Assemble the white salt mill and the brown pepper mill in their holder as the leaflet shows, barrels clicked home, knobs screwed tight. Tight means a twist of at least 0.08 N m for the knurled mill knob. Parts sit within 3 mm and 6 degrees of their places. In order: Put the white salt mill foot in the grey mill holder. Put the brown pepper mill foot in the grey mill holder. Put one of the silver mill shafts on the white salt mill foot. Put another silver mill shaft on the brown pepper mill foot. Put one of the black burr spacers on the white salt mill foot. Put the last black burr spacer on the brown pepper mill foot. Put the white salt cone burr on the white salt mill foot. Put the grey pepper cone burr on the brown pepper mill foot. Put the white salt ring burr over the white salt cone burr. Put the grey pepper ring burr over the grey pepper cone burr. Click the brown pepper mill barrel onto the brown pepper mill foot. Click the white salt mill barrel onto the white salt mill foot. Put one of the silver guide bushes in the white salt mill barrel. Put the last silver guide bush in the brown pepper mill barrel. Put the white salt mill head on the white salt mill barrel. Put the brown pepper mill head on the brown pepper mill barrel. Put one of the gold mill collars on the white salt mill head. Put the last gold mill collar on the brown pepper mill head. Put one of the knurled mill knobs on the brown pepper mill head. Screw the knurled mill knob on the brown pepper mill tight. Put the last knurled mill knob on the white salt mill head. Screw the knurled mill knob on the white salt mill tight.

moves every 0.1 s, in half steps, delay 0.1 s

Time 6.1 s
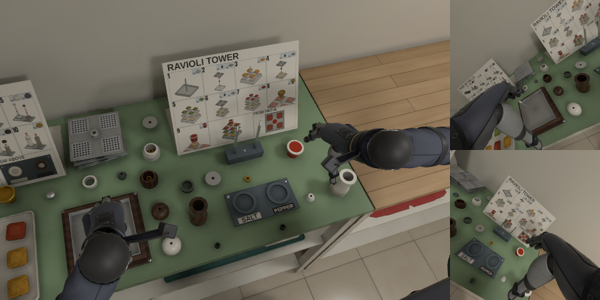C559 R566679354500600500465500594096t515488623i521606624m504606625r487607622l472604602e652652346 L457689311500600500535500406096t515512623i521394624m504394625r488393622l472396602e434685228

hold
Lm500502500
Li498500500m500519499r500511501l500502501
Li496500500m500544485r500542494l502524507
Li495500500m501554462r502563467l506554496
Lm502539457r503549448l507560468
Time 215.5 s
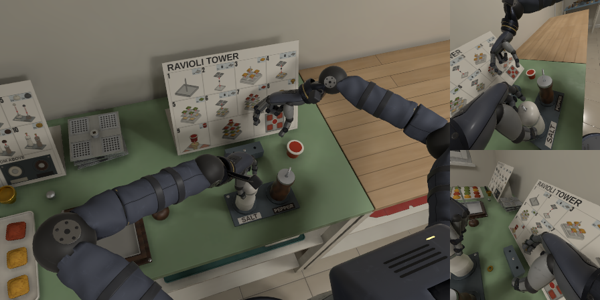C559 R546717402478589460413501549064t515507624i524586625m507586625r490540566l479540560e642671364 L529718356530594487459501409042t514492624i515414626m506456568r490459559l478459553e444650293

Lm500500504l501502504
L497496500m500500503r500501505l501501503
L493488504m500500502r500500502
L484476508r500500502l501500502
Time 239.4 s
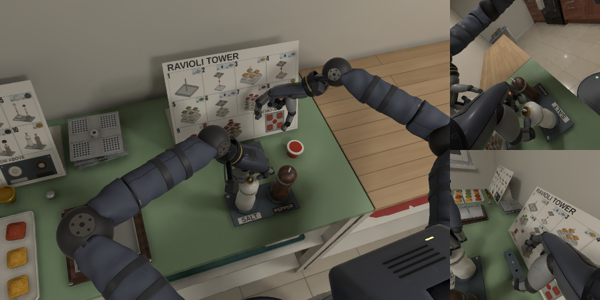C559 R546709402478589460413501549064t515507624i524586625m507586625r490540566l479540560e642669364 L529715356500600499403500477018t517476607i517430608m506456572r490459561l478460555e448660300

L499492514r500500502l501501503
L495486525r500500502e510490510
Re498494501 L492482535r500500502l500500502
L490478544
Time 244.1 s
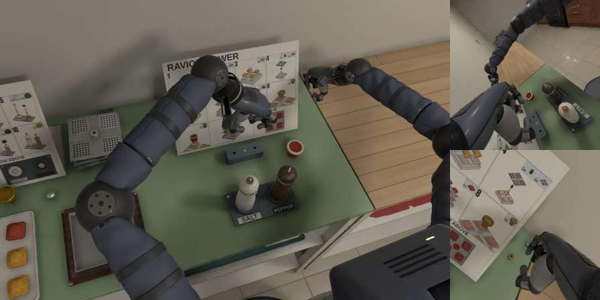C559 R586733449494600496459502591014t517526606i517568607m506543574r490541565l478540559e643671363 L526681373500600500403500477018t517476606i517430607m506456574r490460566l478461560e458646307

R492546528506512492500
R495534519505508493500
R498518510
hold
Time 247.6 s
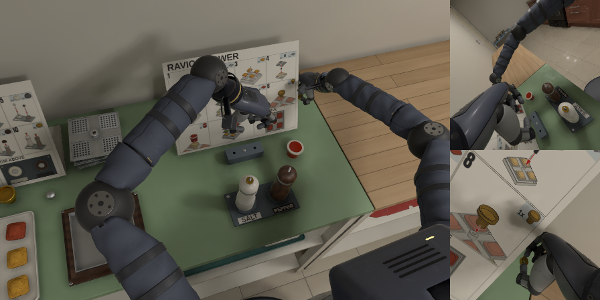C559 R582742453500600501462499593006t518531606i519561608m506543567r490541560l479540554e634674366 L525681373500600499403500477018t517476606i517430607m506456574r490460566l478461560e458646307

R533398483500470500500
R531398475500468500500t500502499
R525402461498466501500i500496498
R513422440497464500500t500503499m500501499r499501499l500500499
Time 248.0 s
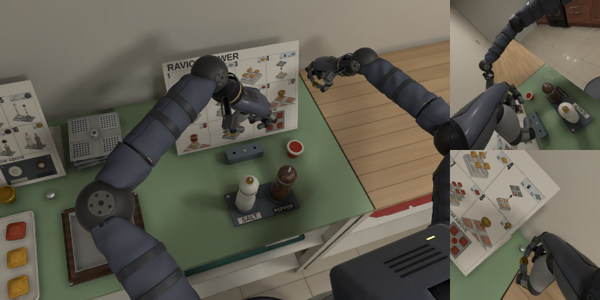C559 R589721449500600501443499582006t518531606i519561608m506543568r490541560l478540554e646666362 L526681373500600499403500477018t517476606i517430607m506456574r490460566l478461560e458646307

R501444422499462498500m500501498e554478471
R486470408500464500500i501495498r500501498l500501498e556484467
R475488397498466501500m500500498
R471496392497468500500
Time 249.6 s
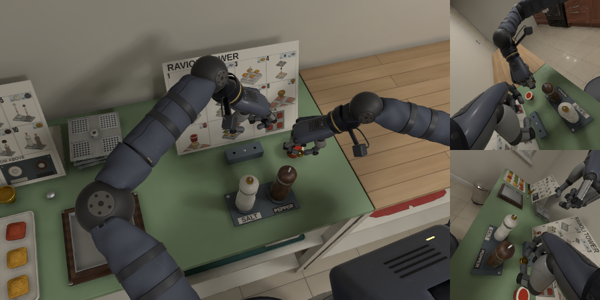C559 R562708373500600500400500502007t518531607i518561608m506544565r490542558l478541552e662661353 L526681373500600499403500477018t517476606i517430607m506456574r490460566l478461560e458646307

R474500472498490501500r500499502l501499502
R489500486498494501500t499501499i500497499m500500502
R496500495
hold
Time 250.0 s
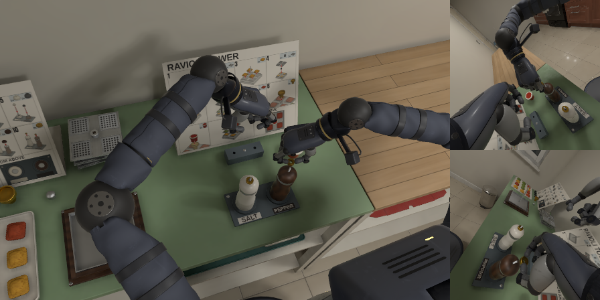C559 R556708367500600500400500494007t518531606i518561608m506544567r490541560l479540554e658661356 L525681373500600500403500477018t517476606i517430607m506456574r490460566l478461560e458646307

hold
R502502496
R502506490
R504506489
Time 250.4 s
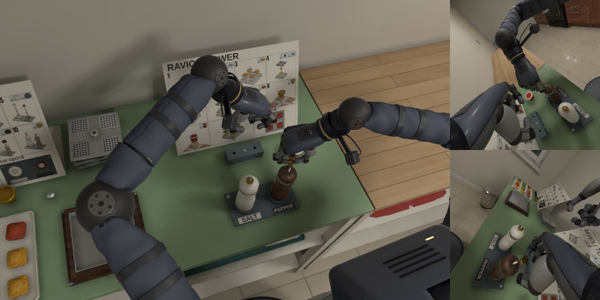C559 R556708366499600499400499494007t517531606i518561608m506544567r490541560l479540554e658661356 L526681373500600500403500477018t517476606i517430607m506456574r490460566l478461560e458646307

R504506492
R501506494
R500506497
R500510500
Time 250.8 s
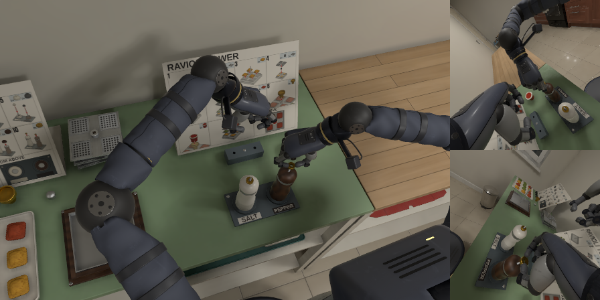C559 R556709365499600499400499494007t517531606i518561608m506544567r490541560l479540554e659662356 L526681373500600500403500477018t517476606i517430607m506456574r490460566l478461560e458646307

R500512500
R500516500
R500518500
R500516500
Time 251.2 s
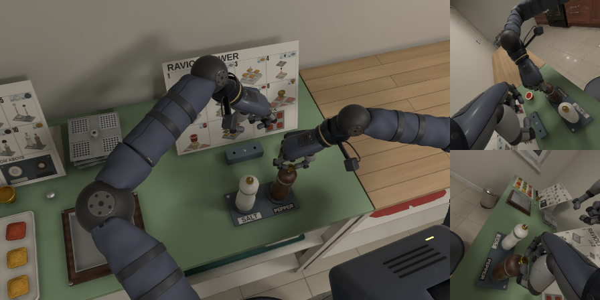C559 R556712365499600499400499494007t517531606i518561608m506544567r490541560l479540554e659663356 L526681373500600500403500477018t517476606i517430607m506456574r490460566l478461560e458646307

R500512500
R500508500
hold
hold
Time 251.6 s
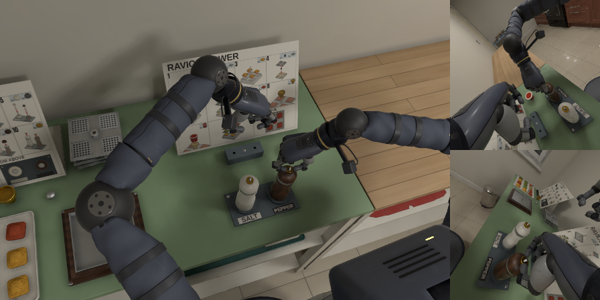C559 R556715365499600499400499494007t517531606i518561608m506544567r490541560l479540554e659664356 L526681373500600500403500477018t517476606i517430607m506456574r490460566l478461560e458646307

R500500500499500498500
hold
hold
R500498497
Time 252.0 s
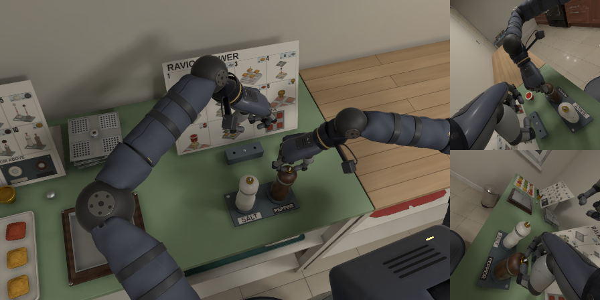C559 R556715365500600499400500494007t517531606i518561608m506544567r490541560l479540554e658664356 L526681373500600500403500477018t517476606i517430607m506456574r490460566l478461560e458646307

hold
R500500497
hold
hold
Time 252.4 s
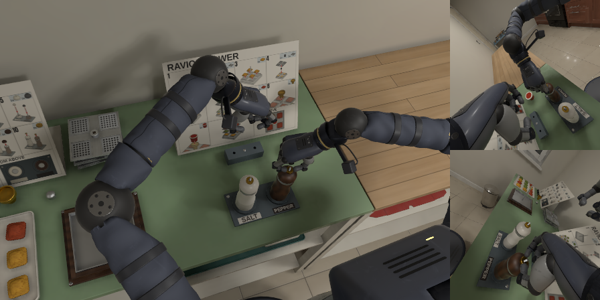C559 R556715364500600499400500494007t517531606i518561608m506544567r490541560l479540554e658664356 L526681373500600500403500477018t517476606i517430607m506456574r490460566l478461560e458646307

hold
Ri500498499
Rt501500500i500499500
Rt500498500i500502500
Rt500496501i500503500
Rt499495500i499507500m500500501r500500501
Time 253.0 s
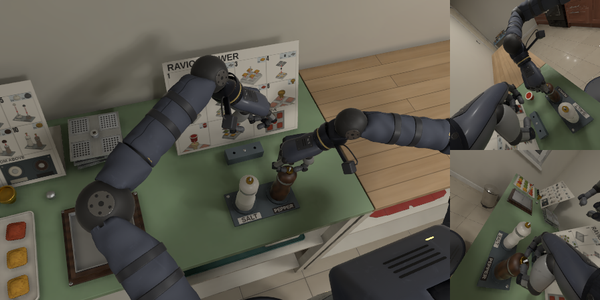C559 R556715364500600499400500494008t518530606i518562608m506544568r490541560l479540554e659664356 L526681373500600500403500477018t517476606i517430607m506456574r490460566l478461560e458646307

Rt499495500i499508499m500499503r500500502l500500502
Rm500499505r500498503
Rt500498500r500498503
Rm500500503r500499503l500500502
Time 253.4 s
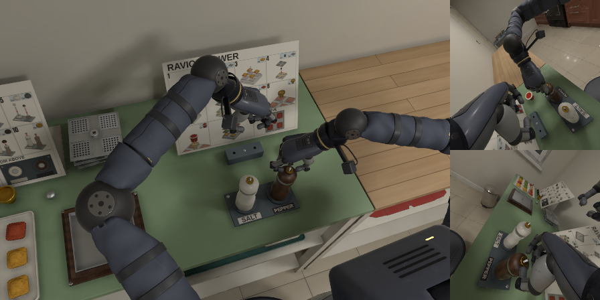C559 R556715364500600499400500494018t517524606i517570608m506543572r491540563l479540556e659664356 L526681373500600500403500477018t517476606i517430607m506456574r490460566l478461560e458646307

hold
R500494503i500499500l500500502
R500486510m500500501r500501501
R498476517
R498468525l500499501
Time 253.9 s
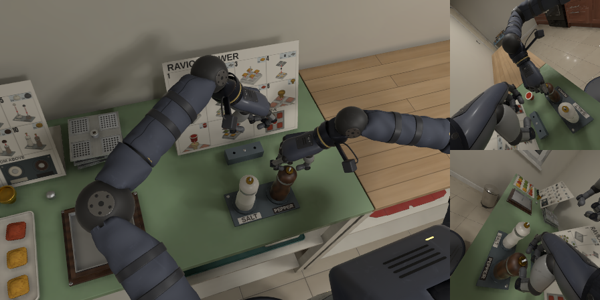C559 R556713365500600499400500494018t517524606i517570607m506543574r491540565l479540558e658664356 L526681373500600500403500477018t517476606i517430607m506456574r490460566l478461560e458646307

R498460533
R498454538
R496456537e491480505
R497464531
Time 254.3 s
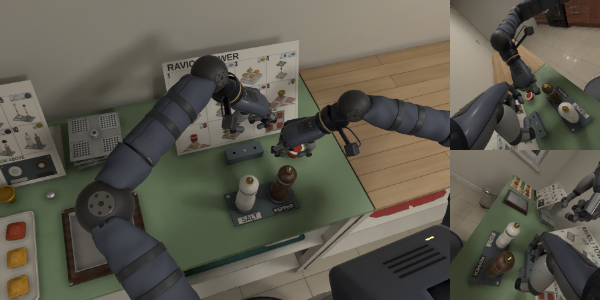C559 R556705372500600499400500494018t517524606i517570607m506543574r491540566l478539559e656661357 L526681373500600500403500477018t517476606i517430607m506456574r490460566l478461560e458646307

R499476521
R500488510
hold
hold
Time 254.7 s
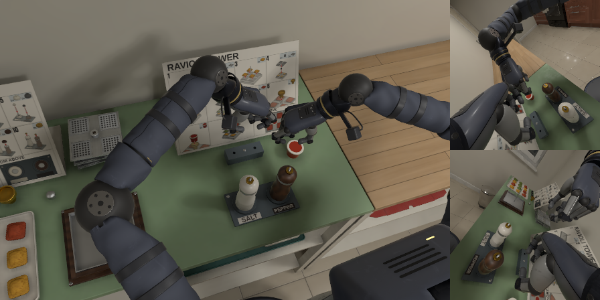C559 R556700377500600499400500494018t517524606i517570607m506543574r491540566l478539560e655659358 L526681373500600500403500477018t517476606i517430607m506456574r490460566l478461560e458646307

hold
Lt500501501i500499502
Lt500506509i498492511
Lt502518517i498479517
Lt499529515i499472513
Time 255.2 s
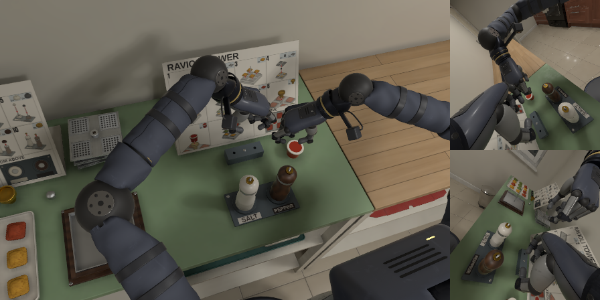C559 R556700377500600499400500494018t517524606i517570607m506543574r491540566l478539560e655659358 L526681373500600500403500477025t517480613i515424616m506456574r490460566l478461560e458646307

Lt500528507i501478505
Lt498516500i501487499
Lt498508499
Lt498503499
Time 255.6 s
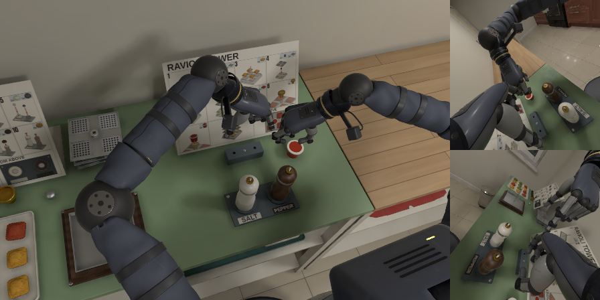C559 R556700377500600499400500494018t517524606i517570607m506543574r491540566l478539560e655659358 L526681373500600500403500477069t517510624i515396624m506456574r490460566l478461560e458646307

hold
Rt500500501i500501502
Rt501495509i498508511
Rt502482517i498521517
Rt499471515i499528513
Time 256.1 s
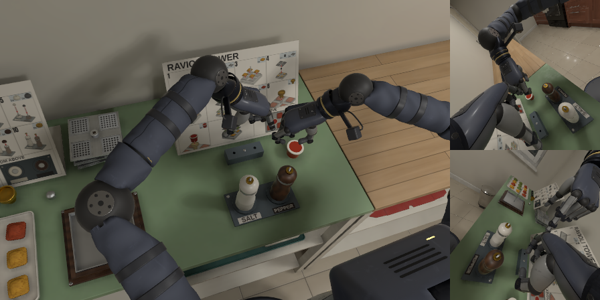C559 R556700377500600499400500494020t517522609i516573612m506543574r491540566l478539560e655659358 L526681373500600500403500477072t515512623i515395624m506456574r490460566l478461560e458646307

Rt500472507i501521505
Rt498483501i501513499
Rt498492498
Rt498498499
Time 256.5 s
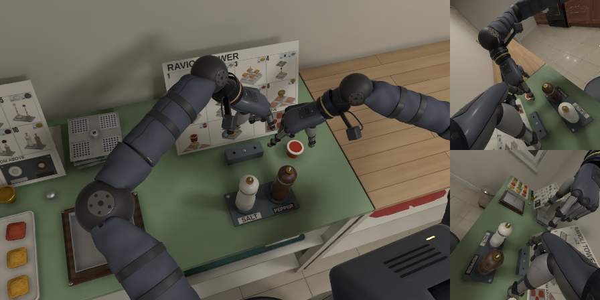C559 R556700377500600499400500494068t517490624i515603625m506543574r491540566l478539560e655659358 L526681373500600500403500477072t515512623i515395624m506456574r490460566l478461560e458646307

hold
R508494504496504501500 L490504498500496500500t500489502i500508502
R523482515491512502500 L471512496500490500500t500485502i500511502
R537470529486520501500 L448520493500484500500i500512501
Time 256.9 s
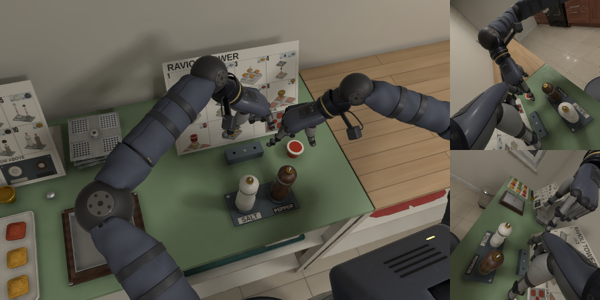C559 R556699377500600498400500495071t515488623i515605624m506543574r491540566l478539560e655659357 L525681373500600500403500476068t515510623i515397625m506456574r490460566l478461560e457646307

R546460537481524502500 L431528492500480500500t500493500i500511500
R547458544478526502500 L416534489500474500500i500510500e448518449
R538460549476528502500 L406540489500470500500i500510500e447516442
R524462555476530502500 L400540489500468500500t500498498i500510500e449514435
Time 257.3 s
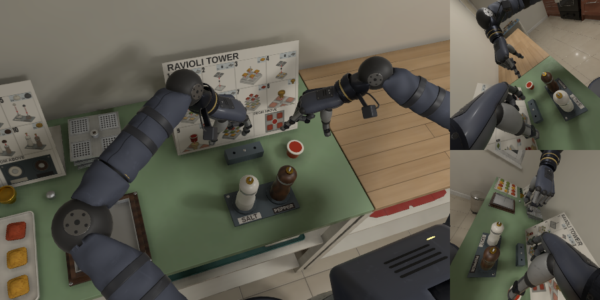C559 R565691384496599485401498512071t515488623i515605624m506543574r491540566l478539559e660658355 L511687372500600500408500462046t515496626i516413626m506456574r490460566l478461560e448650298

R510464559475530505500 L400540489500468500500t500491499i500511499e456516440
R496466565477530506500 L400540489500470500500t500489500i500505500e460518439
R483472568479528507500 L402542488500470500500t500488500i500504500e465522441
R478478562482526507500 L402542488500468500500t499500500i500501500e470520444
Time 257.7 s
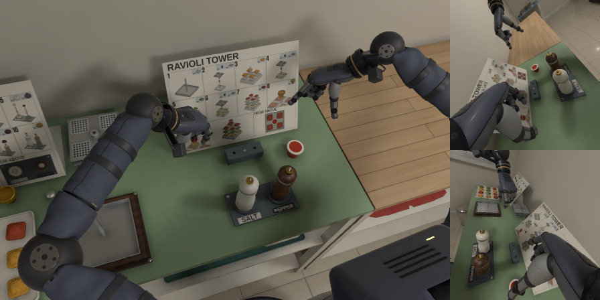C559 R568683397488594469406499535071t515488623i515605624m506543574r491540566l478539559e656657356 L489696369500600500419500441033t515489624i516425625m506456574r490460566l478461560e438653285

R477482550485522507500 L400540489500468500500t500497500i500507499m500500499r500500499l501500498e475514448
R483488532491514505500 L400540489500470500500t500498500i499501500m500500501r500499500l501500500
R491496515 L402540488501470502500t500495500
R498500501500502500500 L403542489500468503500t500499500i500499500m500500501r500500501l500500501
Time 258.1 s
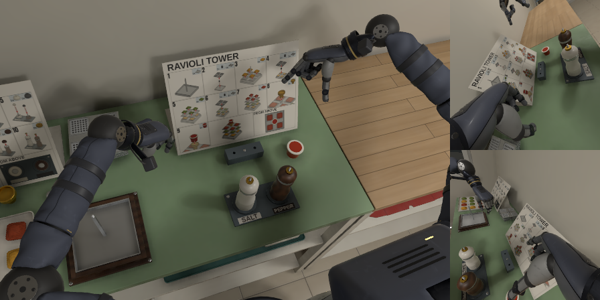C559 R563679407478589461413500549071t515488623i515605624m506543574r491540566l478539559e649656360 L467705367501600500435501424026t515484624i515429625m506457574r490460565l479461559e432657273

L403540489498468501500t500496499i500505499m500500499r500500499l500500499
L402540488500468500500t500497500i500501500m500500499r500501500l500499500e490514469
L402540488500468500500t500496500i500503500r500500499e493508472
R500500500 L400542489501468502500t500499500i500497500m500500501r500500501l500500501
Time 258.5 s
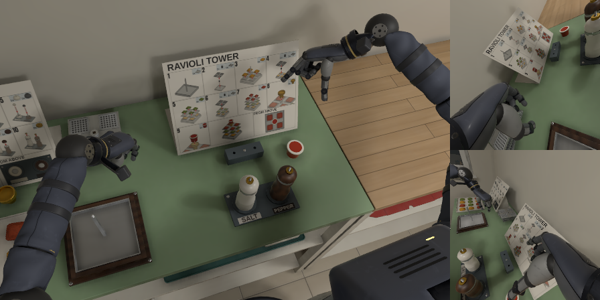C559 R563679408477589461413500549071t515488623i515605624m506543574r491540566l478539560e648655360 L446714364501600500455500411021t515480624i515430625m506457574r490460566l479461559e430662265

L401540490501470502500i500498500
L402540488500470500500t500501500
L403540489500468500500
L401542490500468503500e501510502
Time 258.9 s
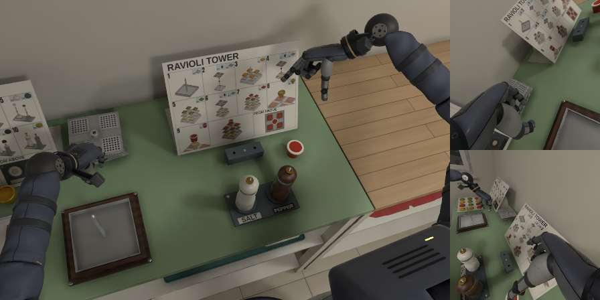C559 R563679408478589461413500549071t515488623i515605624m506543574r491540566l478539559e648656360 L425723362501600500477500403021t515479624i515428625m506457575r490460566l479461560e429665261

L402542488500468503500e501508507
L403540489501470502500
L406540489501470502500
L414536490500472500500
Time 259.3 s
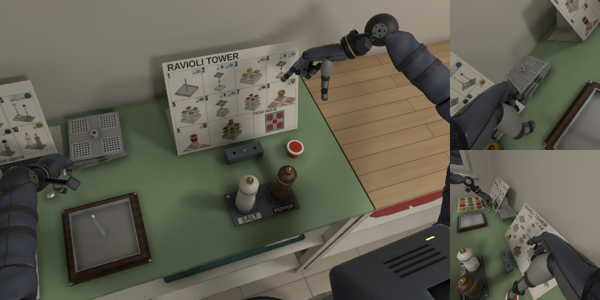C559 R563679408478589461413500549071t515488623i515605624m506543574r491540566l478539560e648655360 L403732359501600500501500400021t515479624i515428625m506457575r490460566l479461560e429668263

L427530493500476500500
L442524496500482503500
L455518496500486503500
L471510496501490502500
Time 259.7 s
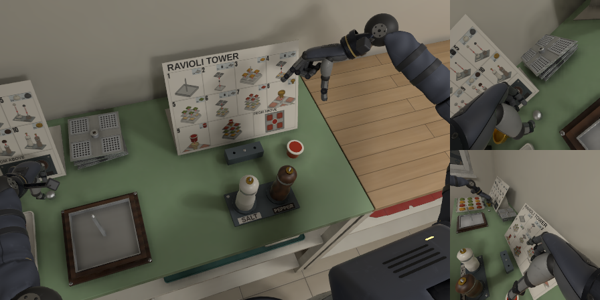C559 R562679408478589461413500549071t515488623i515605624m506543574r491540566l478539559e648655360 L387739357501600500519500402021t515479624i515428625m506457575r490460566l479461560e430673269

hold
hold
hold
L513514503
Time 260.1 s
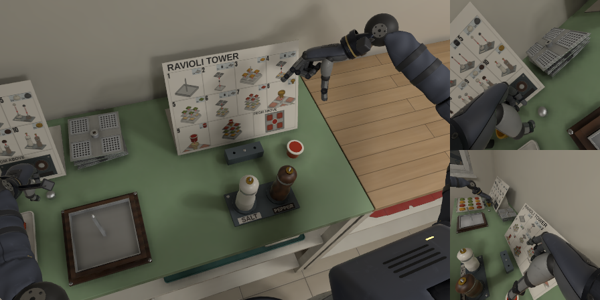C559 R563679408478589461413500549071t515488623i515605624m506543574r491540566l478539560e648655360 L383740357500600501523500403021t515479624i515428625m506457575r490460566l479461560e431674270

L525530505
L525538505
L519536505e501506507
L513530503
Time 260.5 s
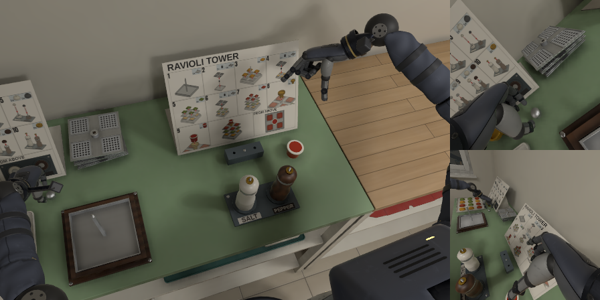C559 R563679408478589461413500549071t515488623i515605624m506543574r491540566l478539559e648655360 L387746358500600500523500403021t515479624i515428625m506457575r490460566l479461560e431676269

L506522501
L503514500
L500504500
hold
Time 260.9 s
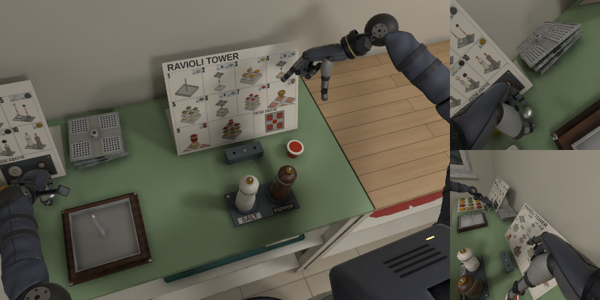C559 R563679408478589461413500549071t515488623i515605624m506543574r491540566l478539560e648655360 L388751358500600500523500403021t515479624i515428625m506457575r490460566l479461560e431677271

hold
Rt500507501i500496501 Lt500496500i500503500
Rt500515502i500489502 Lt500495500i500504500
Rt500514501i500488501 Li500504500
Ri500493499 Lt500496500i500505500
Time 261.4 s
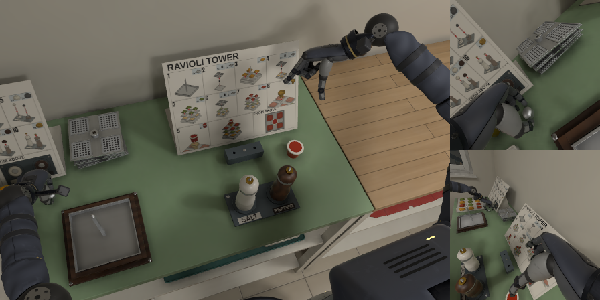C559 R563679408478589461413500549056t515498625i515595627m506543574r491540566l478539559e648655360 L388751358500600501523501403017t515475624i515430625m506457575r490460566l479461560e431677270

Ri500496498 Lt500497500i500505500
Rt500502498i500500499 Lt500497500i500505500
Rt500499500i500499500 Lt500496500i500505500
Rt500505500i500493500m500500499l501500499 Lt500501500i500503500
Rt500501500i500499500m500501500l501500500 Lt500496499i501505498m500500499r500500499l500500499
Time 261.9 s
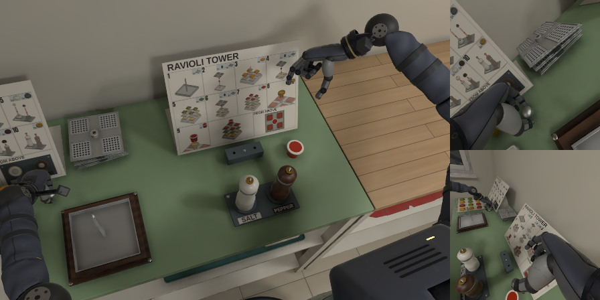C559 R563679408478589461413500549046t515505624i516590625m506543574r491540566l478539560e648655360 L388751358500600501523501403011t515472624i515434626m506457575r490460566l479461560e431677270

Rt500506500i500496500m500500499 Lt500491498i501510497m500500497r500500497l500500497
Rt500499500i500502500m500500501 L500498500t501487496i502512496l501500497
L500486500m500500497r500500497
L503472500t501487497m500500497r500500497l501499497
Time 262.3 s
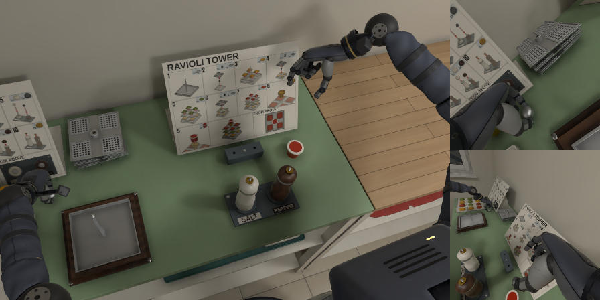C559 R563679408478589461413500549041t515508624i516585625m506543574r491540566l479539559e648655360 L388751358500600500523500403010t515471624i515436625m506457572r490460564l479461558e431677270

L515462503500502500500i501512497m500500497r500500497
L532456507498506501500m500500497r500500497l500500498
L555456514500512500500m500500497r500500497l500500498
L572458518500516500500
